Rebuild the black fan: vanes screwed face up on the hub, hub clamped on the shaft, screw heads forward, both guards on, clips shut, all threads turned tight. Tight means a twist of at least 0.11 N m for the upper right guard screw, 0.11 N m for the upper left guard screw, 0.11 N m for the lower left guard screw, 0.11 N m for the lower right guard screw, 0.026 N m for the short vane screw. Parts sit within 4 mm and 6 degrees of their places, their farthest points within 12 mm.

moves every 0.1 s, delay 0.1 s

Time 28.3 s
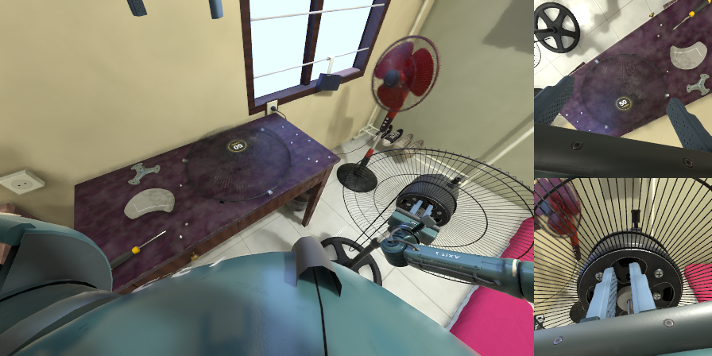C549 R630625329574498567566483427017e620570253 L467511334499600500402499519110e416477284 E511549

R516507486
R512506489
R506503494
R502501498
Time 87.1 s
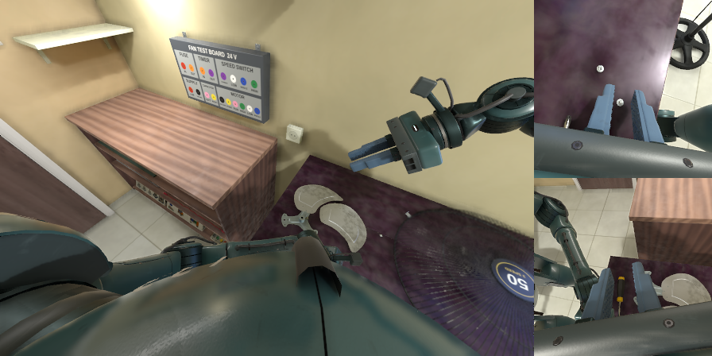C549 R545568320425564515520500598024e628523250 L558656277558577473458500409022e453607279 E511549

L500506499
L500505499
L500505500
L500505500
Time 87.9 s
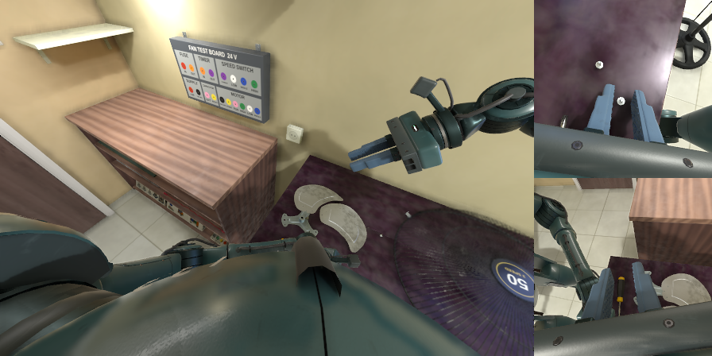C549 R545568320425564515520500598024e628523250 L558659277558576473458500409022e453608278 E511549

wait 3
L501498500
L502495500
hold
hold
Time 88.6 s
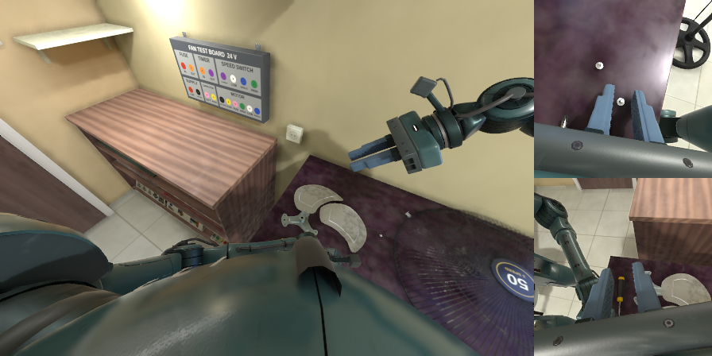C549 R545568320425564515520500598024e628523250 L558658277558577473458500409022e453608278 E511549

hold
L500500500500500500478
hold
hold
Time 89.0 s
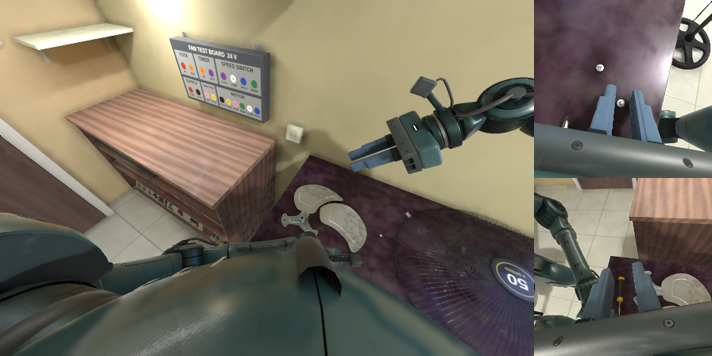C549 R545568320425564515520500598024e628523250 L559658277558577473458500409018e453607278 E511549

hold
hold
hold
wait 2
L500486500
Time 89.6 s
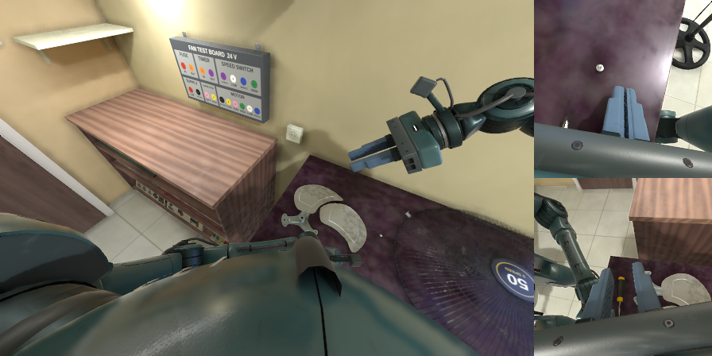C549 R545568320425564515520500598024e628523250 L559658277558577473458500409002e453607278 E511549

L499472503502502499500
L494469512509507494500
L489473521516513488500
L485478527521518484500
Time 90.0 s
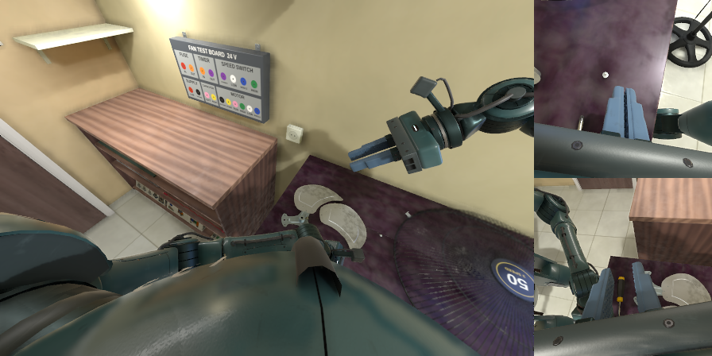C549 R545568320425564515520500598024e628523250 L557648280561575476452510413002e451606281 E511549

L483481529524520483500e468486522
L483483530525520482500
L483482531526521481500
L483483530525521482500
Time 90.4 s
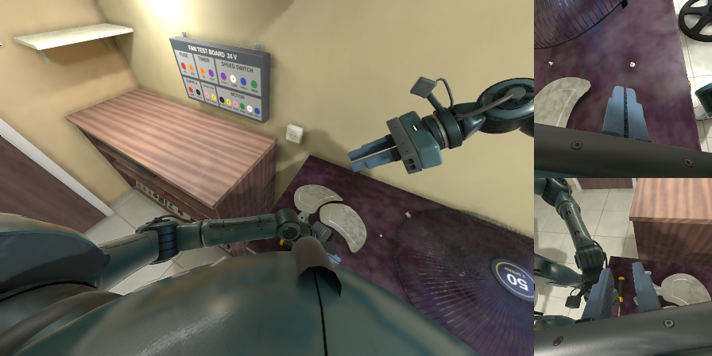C549 R545568320425564515520500598024e628523250 L550639292573566481438551440002e438601290 E511549

L483482530526521482500
L482483530526520481500
L482483529526519482500
L482482529528518482500
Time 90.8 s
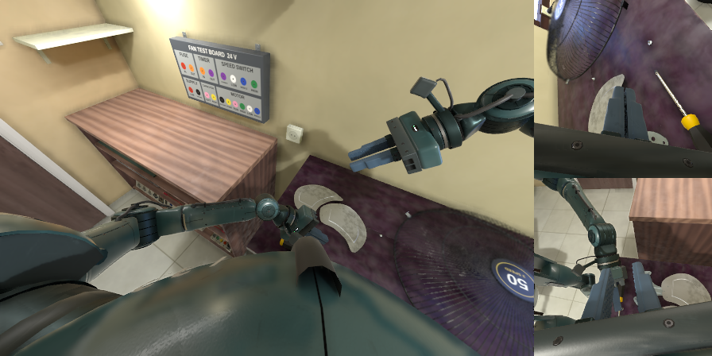C549 R545568320425564515520500598024e628523250 L542632304583552480445582483001e426595295 E511549

L483482528529517483500
L482483528530515483500
L482483528531512483500
L482483529533509483500
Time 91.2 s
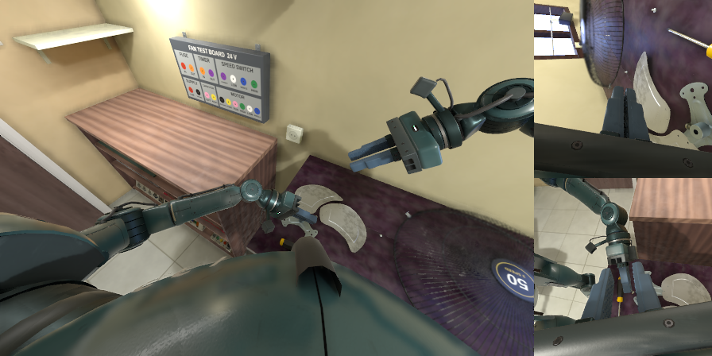C549 R545568320425564515520500598024e628523250 L535624317590539479468589531002e420594293 E511549

L483484528533508484500
L483483528533507483500e498506491
L483483528533506483500e501506493
L483482528534506483500
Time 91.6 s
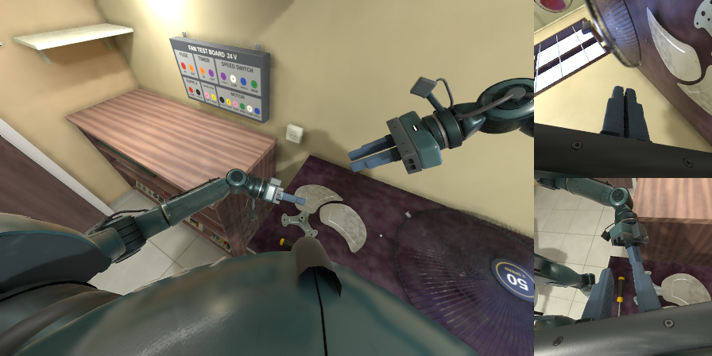C549 R545568320425564515520500598024e628523250 L528618327595527484491573567002e418597289 E511549

R499501501 L483482527534506483500
R494508508 L482482527534506483500
R488518517 L483484526532506484500
R481528527 L485486522527505486500
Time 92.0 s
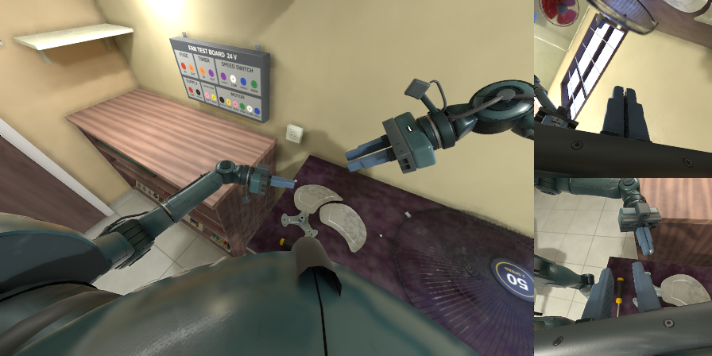C549 R543570322425564515520500598024e627523252 L519609340598509484513527595002e422599288 E511549

R476535533 L489489516521504489500
R474537536 L495494509512502494500
R473538536 L499498503
R470537531 L500500500
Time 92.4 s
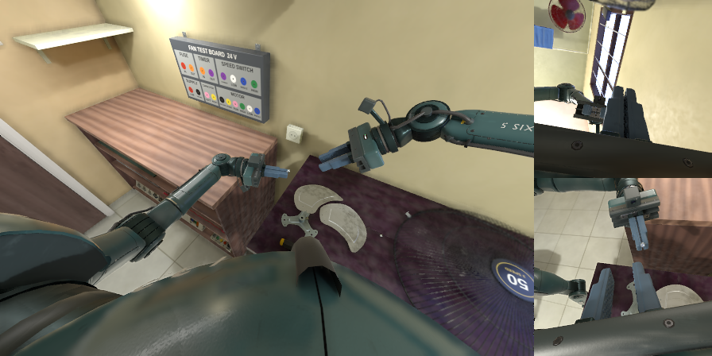C549 R533584336425564514519501598024e619528268 L516605346598500480520500598002e427598291 E511549

R468537525e470517533
R470530517e474514525 Le497498501
R475523509
R486512503
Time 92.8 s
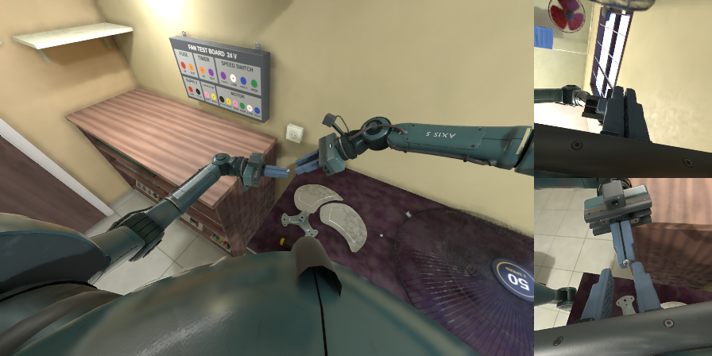C549 R521598345425564514519501598024e607536281 L516605346598500480520500598002e427599291 E511549

R496505500
hold
R500499500
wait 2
R499503502500500500491
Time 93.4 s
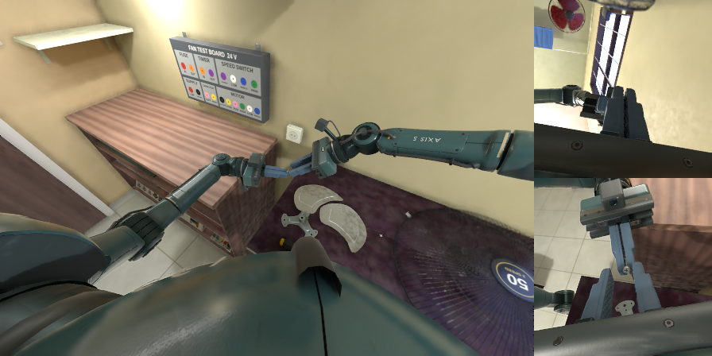C549 R518600345425564515520500598024e605538284 L516605346598500480520500598002e426598291 E511549

R499505504
R499505503
hold
hold
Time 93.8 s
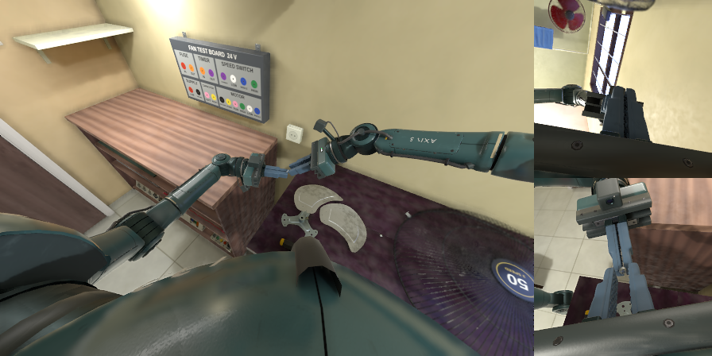C549 R518602346425564515520500598015e604539284 L516605346598500480520500598002e426598291 E511549

hold
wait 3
R498501500
R497502501
R497503501
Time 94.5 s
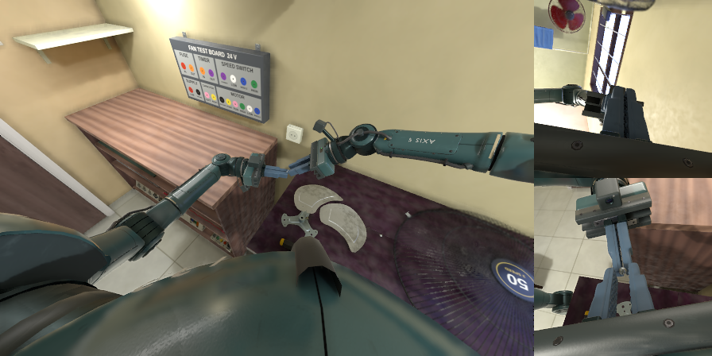C549 R517602346425564515520500598015e603539285 L516605346598500480520500598002e426598291 E511549

R497503501
R497502500
R497502500
R497503500
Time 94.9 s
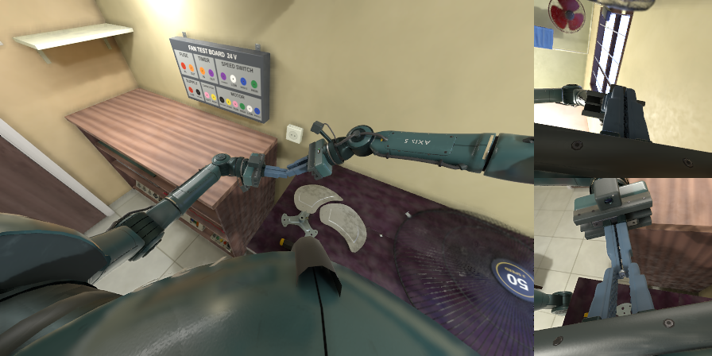C549 R516603347425564515520500598015e602540285 L516605346598500480520500598002e426598291 E511549

R497503501
R501499500
hold
hold
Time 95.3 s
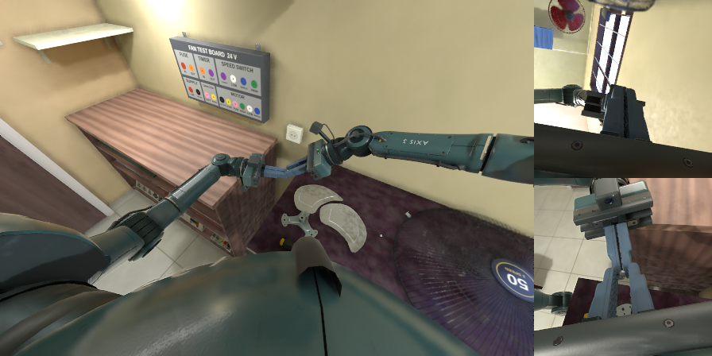C549 R516603347425564515520500598015e602541286 L516606346598500480520500598002e426598291 E511549

hold
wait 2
R501500499
R501499499
hold
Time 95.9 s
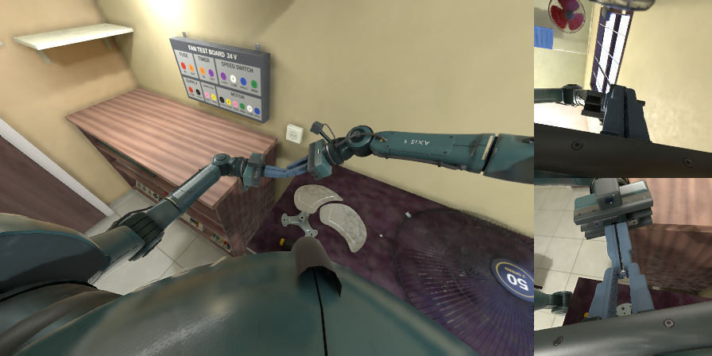C549 R516603347425564515520500598015e602540285 L516605346598500480520500598002e426598291 E511549

hold
hold
R500500500500500500492
hold
hold
